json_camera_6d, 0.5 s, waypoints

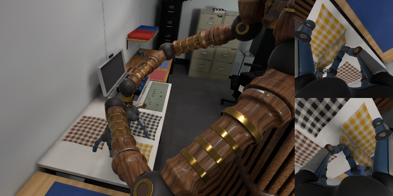R -115 191 1014, -6 85 52, -21 50 -84, 0, tips 0 -10 180, 116 0 177, 0 9 180, -116 0 177. L -149 276 872, -6 85 53, -21 51 -84, 0, tips 0 9 180, 116 0 177, 0 -9 179, -115 0 177. Base. Camera 1640, 6 -85 -53
{"right": {"position": [-0.115, 0.191, 1.014], "rotation": [0.976, 0.159, -0.147, -0.208, 0.503, -0.839], "gripper": 0.000, "thumb": [0.000, -0.010, 0.180], "index": [0.116, 0.000, 0.177], "middle": [0.000, 0.009, 0.180], "ring": [-0.116, 0.000, 0.177]}, "left": {"position": [-0.149, 0.276, 0.872], "rotation": [0.975, 0.161, -0.151, -0.213, 0.505, -0.836], "gripper": 0.000, "thumb": [0.000, 0.009, 0.180], "index": [0.116, 0.000, 0.177], "middle": [0.000, -0.009, 0.179], "ring": [-0.115, 0.000, 0.177]}, "base": [0.000, 0.000, 0.000]}

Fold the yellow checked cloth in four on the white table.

{"right": {"position": [-0.085, 0.195, 1.011], "rotation": [0.977, 0.160, -0.144, -0.207, 0.508, -0.836], "gripper": 0.000, "thumb": [0.000, 0.013, 0.165], "index": [0.116, 0.000, 0.177], "middle": [0.000, -0.022, 0.158], "ring": [-0.115, 0.000, 0.177]}, "left": {"position": [-0.115, 0.287, 0.867], "rotation": [0.975, 0.162, -0.152, -0.214, 0.505, -0.836], "gripper": 0.000, "thumb": [0.000, -0.014, 0.165], "index": [0.115, 0.000, 0.177], "middle": [0.000, 0.023, 0.157], "ring": [-0.115, 0.000, 0.177]}, "base": [0.000, 0.000, 0.000]}
